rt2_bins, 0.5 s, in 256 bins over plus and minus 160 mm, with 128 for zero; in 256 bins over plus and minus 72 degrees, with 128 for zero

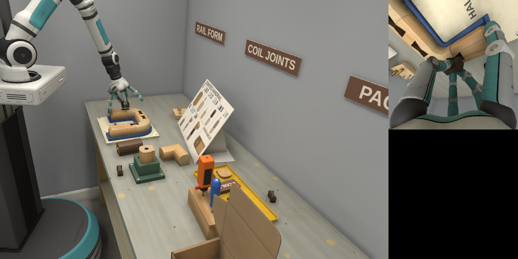R 419 320 888, 25 10 -96, -39 92 -1, 10, tips 0 -14 146, 89 -29 145, 7 9 146, -8 10 146, -89 -29 145. Base. Camera 706 -1211 1520, 6 89 -45, 100 -3 7

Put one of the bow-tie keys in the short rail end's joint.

0 128 128 116 129 128 128 255 128 128 128 128 128 128 128 128 128 128 128 128 128 128 128 128 128 128
